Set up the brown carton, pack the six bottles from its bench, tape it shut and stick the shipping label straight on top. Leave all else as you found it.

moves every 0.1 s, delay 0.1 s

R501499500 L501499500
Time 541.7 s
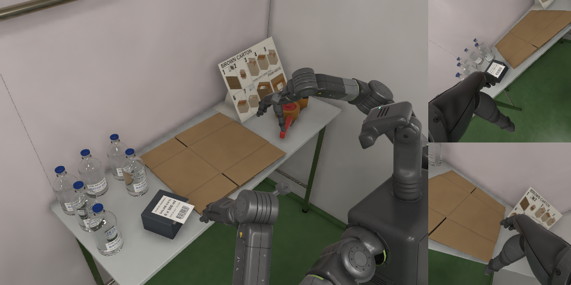C540 R548683500500600500439500580096t515488623i521606624m504606625r487607622l472604602e634663503 L506687387500600500561500421096t515512623i521394624m504394625r487393622l472396602e515688308

R502497499 L502497500
R502492499e501492497 L502493499e500496500
R502486499501500501500e503485495 L502487498501500501500e500491499
R503481498e504479493 L502483498e501485497
R503479498e504478492 L503480499e500481498
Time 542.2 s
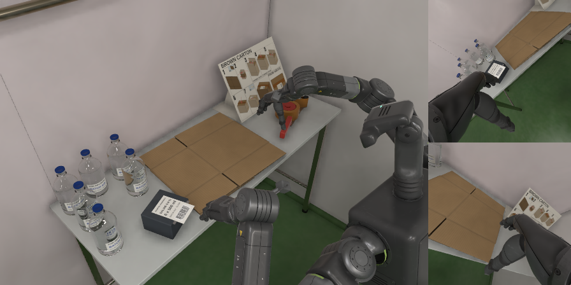C540 R548679500500600501439499580096t515488623i521606624m504606625r487607622l472604602e636657501 L506683387500600500561500421096t515512623i521394624m504394625r487393622l472396602e515685308

R502476499e503477490 L503477499e499479501
R501480500e502480491 L501479500e500481500
R501483500e503482492 L501482500e502482497
R501485500e502483493 L501484500e503482496
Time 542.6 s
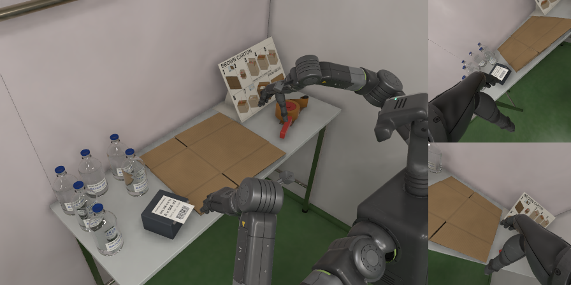C540 R548671500500600501439499580096t515488623i521606624m504606625r487607622l472604602e637650498 L507676386500600501561501420096t515512623i521394624m504394625r487393622l472396602e515678308

R502484500e502482493 L502483500e503482496
R502485500e503483493 L502484500e503483496
R502485500e502484494 L502485500e503483496
R501485500e502485493 L501486500e503484496
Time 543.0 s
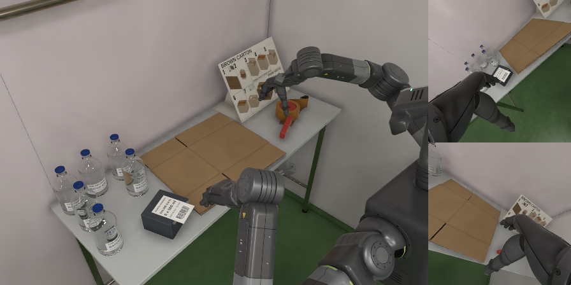C540 R549664500500600501439499580096t515488623i521606624m504606625r487607622l472604602e638641495 L507669386500600500561501421096t515512623i521394624m504394625r487393622l472396602e516669306

R501484499e502484493 L501485500e503484496
R501485499e501484494 L501484500e503484496
R502485500e501484494 L502483500e503483496
R502486500e502484495 L502486500e503483496
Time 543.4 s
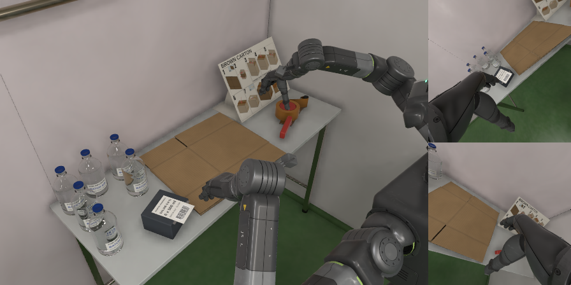C540 R548658499500600501439499580096t515488623i521606624m504606625r487607622l472604602e639634492 L507663386500600501561500420096t515512623i521394624m504394625r487393622l472396602e517661305

R501485500e501484495 L501486500e503484496
R501484500e501484494 L501484500e503483496
R501484500e501483494 L501483500e502482497
R502484500e501483494 L502483500e502482497
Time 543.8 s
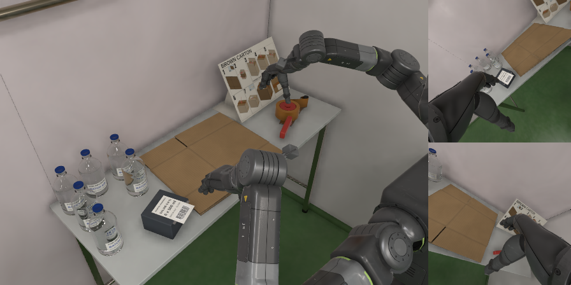C540 R548652499500600501439499580096t515488623i521606624m504606625r487607622l472604602e639627490 L507657386500600500561500421096t515512623i521394624m504394625r487393622l472396602e518653304

R502484501e501484495 L502484500e502483497
R501485500e501485495 L501485500e503484496
R501485500e500484495 L501485500e503483496
R501483500e500482494 L502483500e502481497
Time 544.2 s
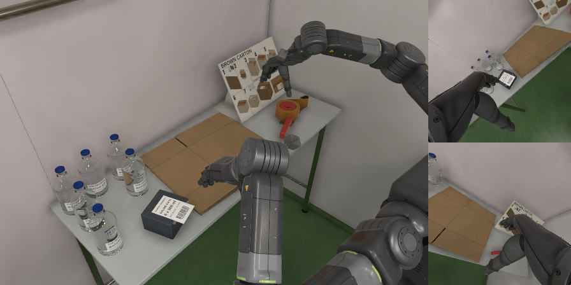C540 R548646500500600501439499580096t515488623i521606624m504606625r487607622l472604602e640620488 L507651386500600500561500421096t515512623i521394624m504394625r487393622l472396602e519646303

R501482500e501481494 L502481500e502480497
R502482500e500481494 L501481500e502480497
R502483501e501482495 L501482500e502480497
R501483501e500481495 L501482501e502480497
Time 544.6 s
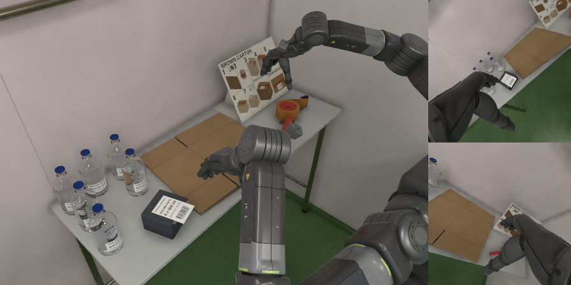C540 R548639500500600501439499580096t515488623i521606624m504606625r487607622l472604602e640612486 L506643386500600500561500421096t515512623i521394624m504394625r487393622l472396602e519637302

R501482500e500481495 L501481501e502479497
R501479500e500479495 L501479500e502477498
R501479500e500478495 L502479500e502477498
R501480500e499478495 L502479500e502477498
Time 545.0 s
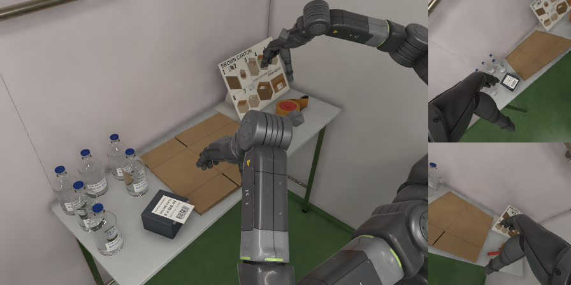C540 R548631500500600501439499580096t515488623i521606624m504606625r487607622l472604602e640603483 L506635387500600500561500421096t515512623i521394624m504394625r487393622l472396602e520628301

R501480500e499479495 L501479500e502477498
R501479501e499478496 L501478501e502476498
R502478501499500500500e499477496 L501477501e501475499
R502478501e499476496 L501477501499500500500e501475499
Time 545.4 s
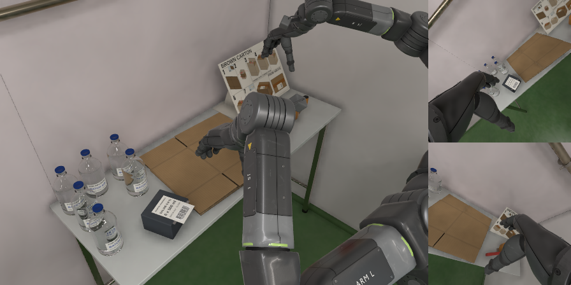C540 R548623500500600501439499580096t515488623i521606624m504606625r487607622l472604602e640594482 L506627387500600500561500421096t515512623i521394624m504394625r487393622l472396602e521618300

R501480501e499477497 L501479500e501476498
R501482500e499478498 L501481500e502478497
R501485500e500481499 L502484500e502482496
R502490500e500487499 L502489500e502488498
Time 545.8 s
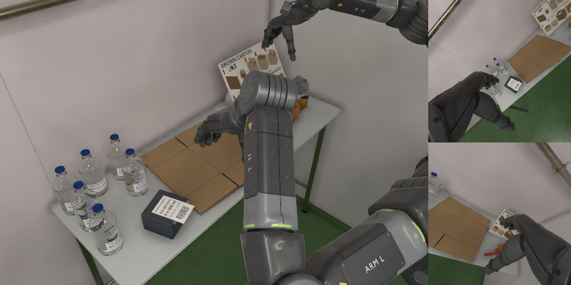C540 R548615500500600500439500580096t515488623i521606624m504606625r487607622l472604602e640585481 L506619387500600499561500421096t515512623i521394624m504394625r487393622l472396602e521608300

R502494500 Le502494499
hold
hold
hold
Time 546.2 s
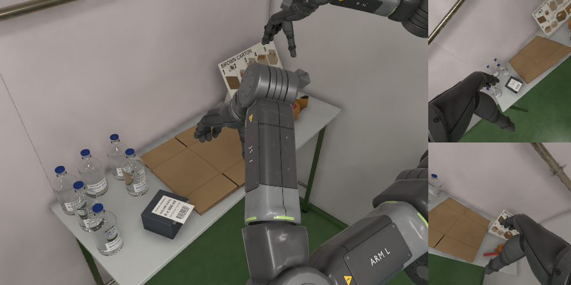C540 R548614500500600500439500580096t515488623i521606624m504606625r487607622l472604602e641584481 L506617387500600499561500420096t515512623i521394624m504394625r487393622l472396602e521607299

hold
B501500501
R502498500 B508498507
B521494517
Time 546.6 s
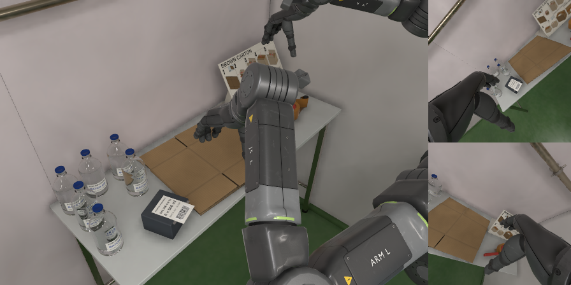C540 R547613500500600500439500579096t515488623i521606624m504606625r487607622l472604602e640584482 L506617386500600500561500421096t515512623i521394624m504394625r487393622l472396602e521607300

B534491528
B545489536
B550488540
B552488541
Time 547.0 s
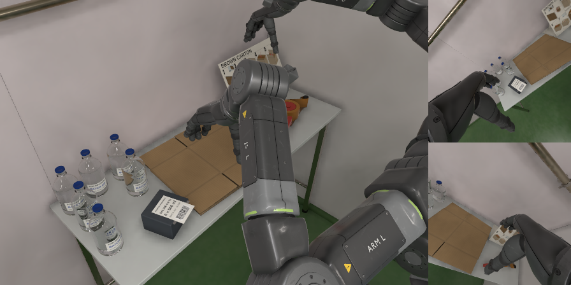C540 R528614508500600500432500573096t515488623i521606624m504606625r487607622l472604602e622584498 L498617391500600499569500427096t515512623i521394624m504394625r487393622l472396602e522606305

B548489539
B540491532
B528493524
B514496512
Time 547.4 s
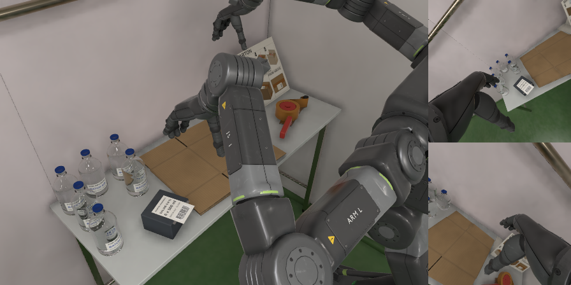C540 R507614513500600500425500566096t515488623i521606624m504606625r487607622l472604602e603583512 L489617394500600499575499434096t515512623i521394624m504394625r487393622l472396602e522607310

hold
hold
hold
hold
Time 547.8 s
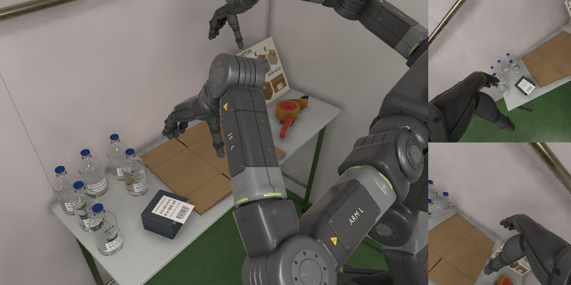C540 R508612512499600500424500566096t515488623i521606624m504606625r487607622l472604602e603583513 L490617392500600500576500435096t515512623i521394624m504394625r487393622l472396602e523607310

hold
hold
hold
hold
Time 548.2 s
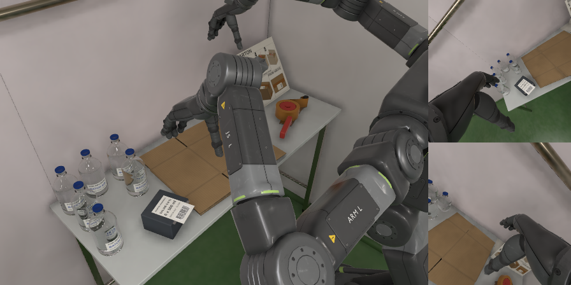C540 R507614513500600500425500566096t515488623i521606624m504606625r487607622l472604602e602583513 L489617394500600499576499435096t515512623i521394624m504394625r487393622l472396602e522606311

hold
hold
Lt501500500i500499500
Lt524485503i501491496m500495499r500499500
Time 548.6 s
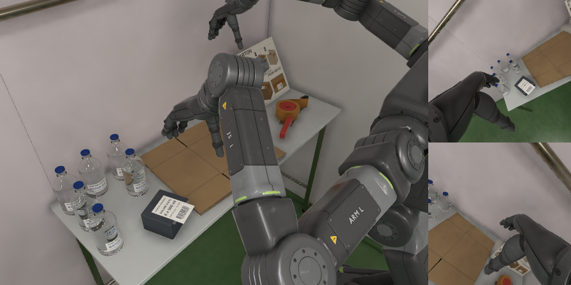C540 R507613513500600500425500566096t515488623i521606624m504606625r487607622l472604602e602583513 L490617393500600500576500435096t515512623i521394624m504394625r487393622l472396602e522607311

Lt552455494i502480490m500483497r499490497l499497498
Lt556427475i505465476m500470490r498479491l496495496
R502499500 Lt526414457i505469475m500464481r496475486l491488490
Lt492429459i503484485m500473482r496476482l490483484
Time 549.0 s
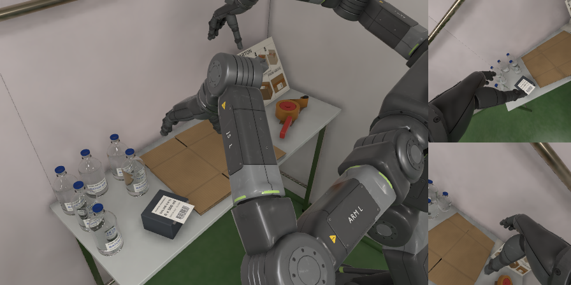C540 R507613513500600500425500566096t515488623i521606624m504606625r487607622l472604602e602583513 L489617394500600499576499435063t579439601i526361603m504362615r485372613l468392600e522607311

Lt480459475i501495494l492485485
Lt484483491i500498497m501495495r499491491l496492491
Lt490494498i500499499
Rt502501500i500501500 Lt495497499l499498497
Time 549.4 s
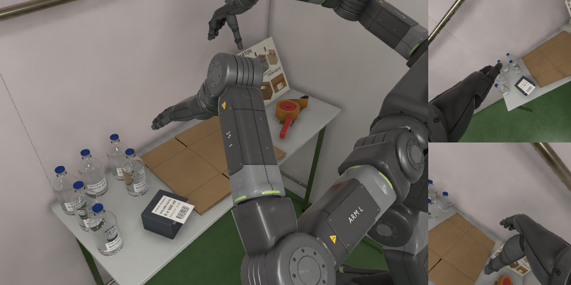C540 R507613513500600500425500566096t515488623i521606624m504606625r487607622l472604602e602584513 L489617394500600499576500435031t559398575i527356596m505347603r483356598l461380588e522607311

Rt524515503i501509496m500505499r500501500 Li500501501m500499499r500499499
Rt552545494i502520490m500517497r499510496l499503498 Li500499499
Rt556573475i505535476m500530490r498521491l496505496 Li500499499
Rt526586457i505531475m500536481r496525487l491512490 Li500501500
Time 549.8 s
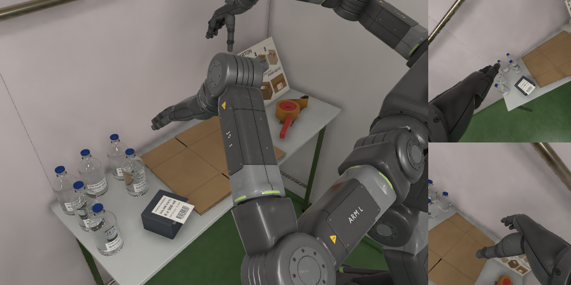C540 R507613513500600500425500566080t569531616i524627613m504625622r486618618l471606601e602584513 L489617393500600499576500435031t556396575i527355596m505346602r482355597l461380588e522607311

Rt491571459i503516485m501527482r496524483l490517484 Lt501500500
Rt480540475i501505494m501513489l492515485
Rt483516491i500502497m500505495r499510490l496508491 Lt499500500
Rt490506498i500501499 Lt497499500i500499500
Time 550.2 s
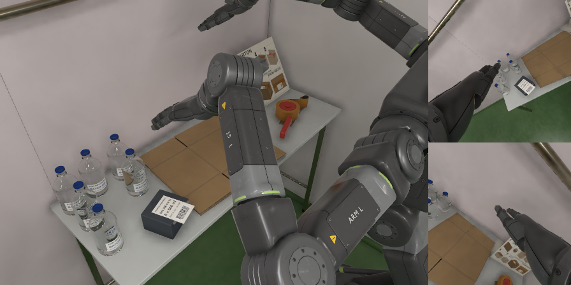C540 R507613513500600500425500566032t561601576i527644597m505652604r483643600l461621588e602583513 L489617394500600499576500435030t557397575i526357597m505346602r482355597l461380588e522607311

R501500498498500501500r500502497l499502497 L501500499
R498502492494500502500 L498504497500498500500t499499500
R494506484488500504500t499501499i500501499 L493511492500495500500t501500500
R488510473479500507500 L487519486500492501500
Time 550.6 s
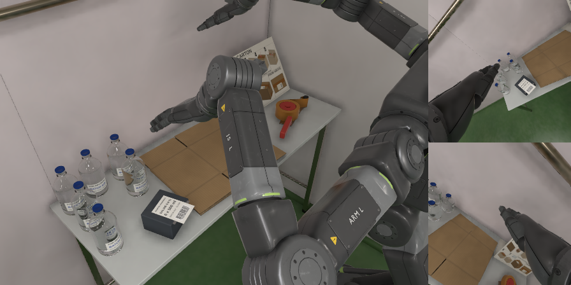C540 R506615509497600491424503565030t556604575i527644596m504653602r483645597l461620588e602585513 L488619392500600499578499437030t555396575i526356597m505346602r482355597l461379588e523608310

R484512464471501510500 L483526482500490501500t501500500i500500499
R482509460467503511500 L483531479500489501500t502501500
R483506460464504510500 L484534478500489502500t499500500i501500500
R485500463463505509500 L486535478499489502500
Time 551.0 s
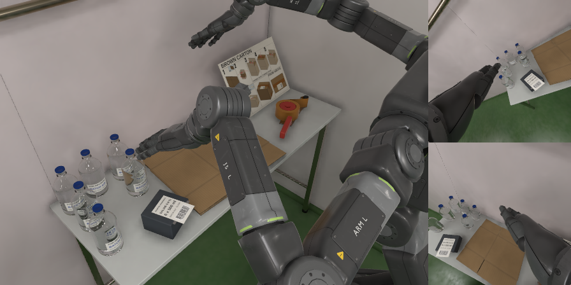C540 R497619492483584449425522562030t555604574i527645595m504653602r483645597l461620588e600596515 L480632384499600500586501450030t556396575i527356596m505346602r482355597l461379588e529617305

R487496467463506508500 L488535478499490502500t499500500i500500501
R488491473464507507500 L490536479499492501500
R488489477464508506500 L493537480498492501500
R489485483463509504500 L495537482498493501500i500499498
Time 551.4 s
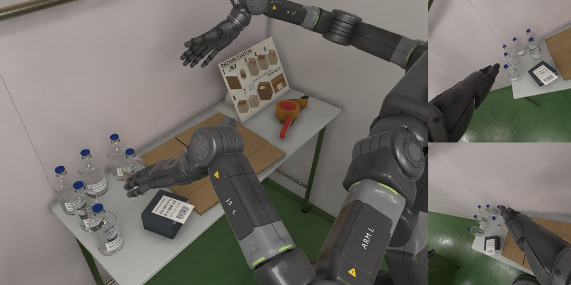C540 R491615480471551419427542554030t555604574i527645595m504653602r483645597l461620588e599605516 L475646376498600498592501460030t555396574i527356597m505346602r482355597l460379588e534623302

R490484488463509503500 L497537483498494502500e517522496
R491483494464509502500 L499537485498495502500e517523497
R491483498464509502500 L501537487498496502500i500499498
R492483504464510501500 L503537488497497501500i500499498
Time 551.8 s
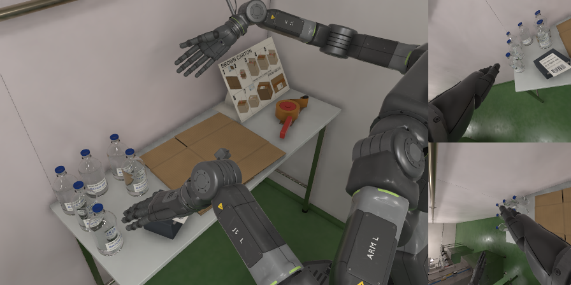C540 R485606475456498410431565532030t555604574i527645595m504653602r483645597l461620588e598619515 L474664368496600494595502468029t555396574i527358599m505346602r482355597l460379588e543632299

R492485510463510499500 L504537489497497501500i500498497
R493487516463510498500 L506538491498497501500i500498497
R493489520464510498500 L508537494498498501500e515519500
R494492524465510498500 L509536497498500501500e514519502
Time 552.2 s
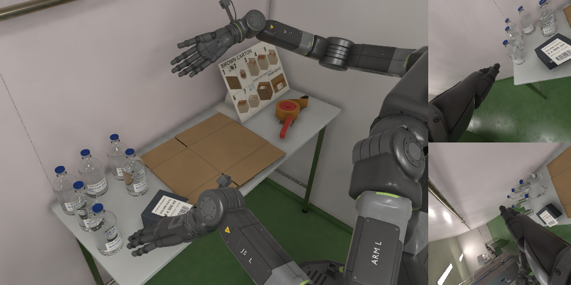C540 R481599481444456430435576504030t555604574i527645595m504653602r483645597l461620588e599629513 L476680364496599491596501472029t555396574i526359600m505346602r482355597l460379588e549637298

R494496527464511497500 L510536499498500501500
R495500530464511496500 L512535500498501501500
R496505533464510496500 L514535503498502501500
R498509535465510496500 L515534505498502501500
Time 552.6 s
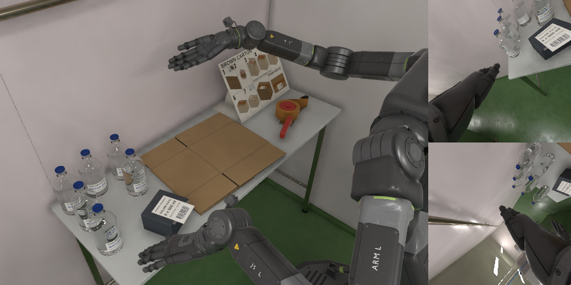C540 R478598495433432470438574474030t555604574i527645595m504653602r483645597l461620588e601636512 L480696364494599488596502470029t555396574i526359600m505346602r482355597l460379588e554643299

R498514536465510495500 L516533508499503501500e507511503
R499520537464511494500 L518533510499504501500e507512503
R501524538464511494500 L519532512499504501500
R503527536465510494500 L520530515500504501500
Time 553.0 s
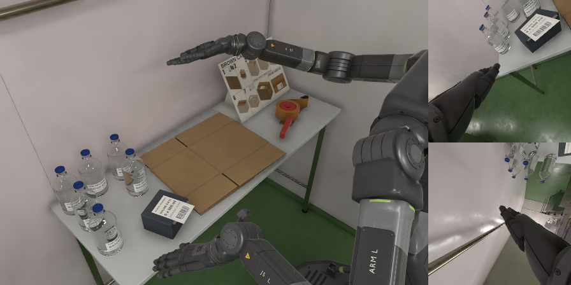C540 R477606512426434516437558449030t555604574i527645595m504653602r483645597l461620588e604638514 L487710367493599486594502466029t555396574i526359600m505346602r482355597l460379588e557649301

R504531536464510494500 L521530517500505500500
R506538535464511493500 L523529519500506500500
R508543533465512493500 L524527522501507501500l500497497
R510546530465512492500 L525526524501508501500
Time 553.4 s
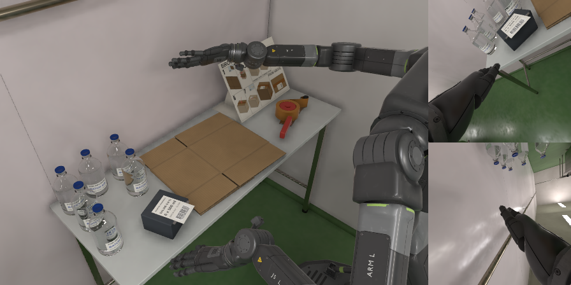C540 R479622528427460556432534435030t555604574i527645595m504653602r483645597l461620588e608630520 L496723375491599487591503458029t555396574i526359600m505346602r482355597l460378587e562658305

R511550526465511492500 L527524526501508501500
R514551522465512492500 L528522528502508501500e513517512
R516555518465512492500 L530521530503509501500
R518555513465512492500 L530519532503509501500l500501500
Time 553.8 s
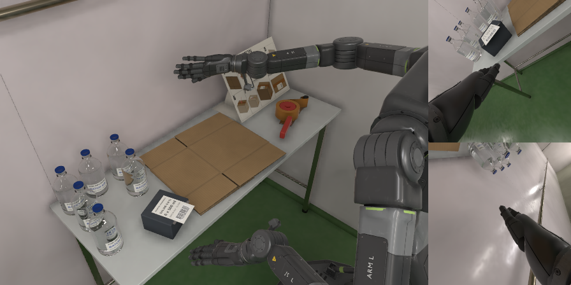C540 R485646538437502577423509437030t555604574i527645595m504653602r483645597l461620588e610630522 L507733387488599491585505447029t555396574i526359600m505346602r482355597l460376584e567665310

R521559509465513491500 L532517534503510501500
R523557504466513491500 L533514535504510501500l500501500
R525558499466513490500 L536513536504511500500
R526557494467513490500 L537510538505511501500
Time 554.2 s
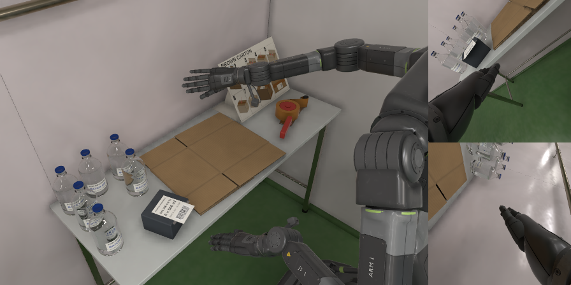C540 R494673540455548575412491453030t555604574i527645595m504653602r483645597l461620588e613633522 L521740402486599497576509436029t555396574i526359600m505346602r482355597l461378585e575673317

R527555490467513489500e504503501 L537508538505511501500l500500501e513512514
R530554485467513489500e505503502 L539506539506512501500
R531551481467514488500 L541503541507513501500
R533549476468514487500 L543500541507513501500
